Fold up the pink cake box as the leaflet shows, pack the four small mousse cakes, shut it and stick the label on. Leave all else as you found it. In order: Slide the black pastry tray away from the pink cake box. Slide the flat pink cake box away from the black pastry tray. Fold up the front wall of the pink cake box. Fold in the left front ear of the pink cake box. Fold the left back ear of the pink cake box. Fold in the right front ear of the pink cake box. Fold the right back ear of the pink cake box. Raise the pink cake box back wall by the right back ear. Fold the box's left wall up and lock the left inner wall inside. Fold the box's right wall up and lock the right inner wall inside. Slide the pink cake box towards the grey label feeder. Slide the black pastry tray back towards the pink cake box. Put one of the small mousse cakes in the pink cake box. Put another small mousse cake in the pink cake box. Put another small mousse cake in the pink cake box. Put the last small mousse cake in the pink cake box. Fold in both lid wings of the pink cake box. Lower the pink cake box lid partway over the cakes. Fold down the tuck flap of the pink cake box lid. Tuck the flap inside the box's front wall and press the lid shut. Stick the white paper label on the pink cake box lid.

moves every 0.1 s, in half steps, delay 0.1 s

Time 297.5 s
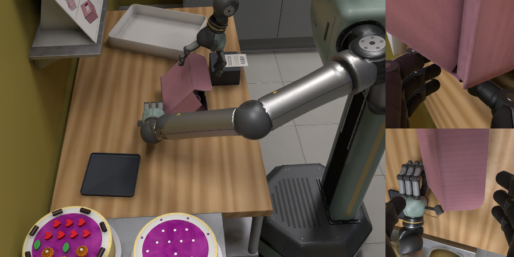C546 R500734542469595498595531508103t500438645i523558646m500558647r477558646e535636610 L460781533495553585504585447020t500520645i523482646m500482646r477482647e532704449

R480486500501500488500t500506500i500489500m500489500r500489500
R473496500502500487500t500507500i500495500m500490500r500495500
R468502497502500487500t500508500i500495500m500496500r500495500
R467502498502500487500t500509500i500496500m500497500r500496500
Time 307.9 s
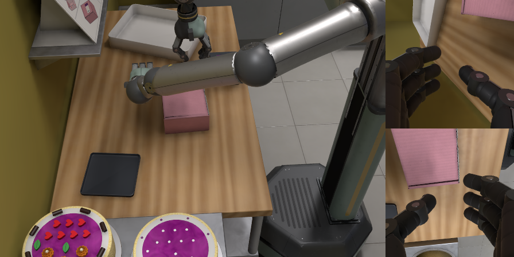C546 R495725542511599501599489509032t500474645i523524647m500524647r477524647e523618598 L454738531495553585504585447020t500520645i523481646m500482646r477482647e531662452

R513498507489500492500 L508496489493510507500t500496500i500503500m500504500r500504500
R524500515475498480500 L514496473484524515500i500504500r500505500
R531504522466498473500 L517494466479530519500t500496500m500505500r500505500
R536506526460500471500 L517494466476532520500t500496500i500504500m500504500r500504500
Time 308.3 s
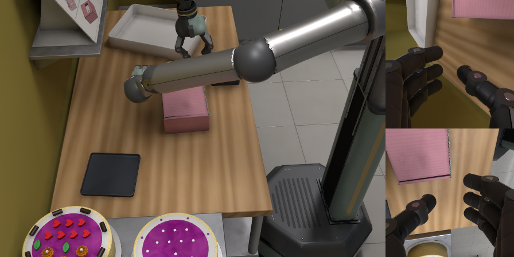C546 R499725543520597489597481512032t500474645i523524647m500524647r477524647e523620605 L456738526500559581491580441014t500517645i523484646m500485646r477485647e530658452

R538506525456504468500 L520496465476532520500t500496500i500504500m500503500
R541508525453506466500 L521496464477534518500t500499500i500499500m500501500r500501500
R544510524451512462500 L520496465477534518500t500495498i500502500m500503499r500504499
R546510526449516461500 L520498470476532520500t500499500m500501500r500501500e494470523
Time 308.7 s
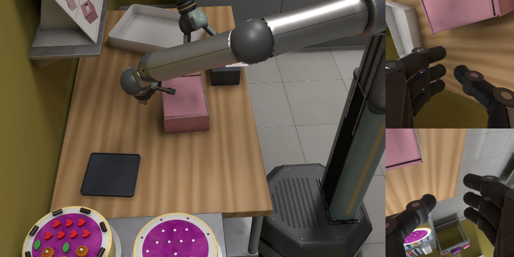C546 R507726547541581458591463518032t500474645i523524647m500524647r477524647e524632628 L460738518509573568465566434008t500514645i523486646m500488646r477488647e528648454

R547512527451522459500 L523502475476532520500t500498500i500501500r500501500e495474521
R550516529452528458500 L524502478477532518500t500494498i500502499m500503499r500503499e495478521
R552518530452534458500 L521502481476534520500t500501500i500501500m500500501r500499500e494476525
R554520532453538456500 L523506485476534520500t500502501e495482524
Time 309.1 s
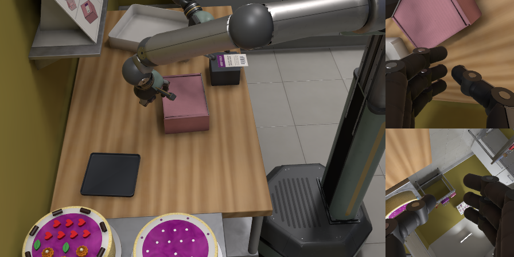C546 R517729552549544425580443519032t500474645i523524647m500524647r477524647e534652649 L464739512512585552440548436002t500510643i523488646m500490646r477491646e527640456

R549518531457540457500 L523506489477530518500i500500501m500499501e495482521
R548522530463542459500 L523510492479528515500e494490518
R544520527468542462500e602574547 L522508494481526516500e495494516
R544522527471544462500e605564539 L521510495481526516500e496498512
